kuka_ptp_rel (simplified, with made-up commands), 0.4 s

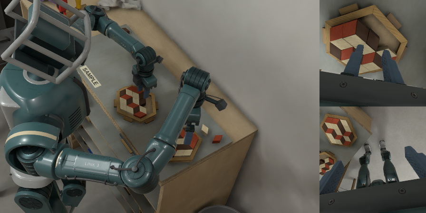R joints 104 19 -75 80 -80 111 -115, 476 -69 396, 0 0 -100, 0 -100 0, 110. L joints 22 66 -35 125 -115 94 -98, 338 310 99, 0 1 -100, 59 -81 -1, 34. Torso joints 503. Base. Camera 319 -927 1527, 5 63 -77, 100 3 8

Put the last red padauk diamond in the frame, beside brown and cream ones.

L: PTP_REL {A1 1.82, A2 0.81, A3 1.36, A4 1.45, A5 2.72, A6 2.31, A7 0.74}
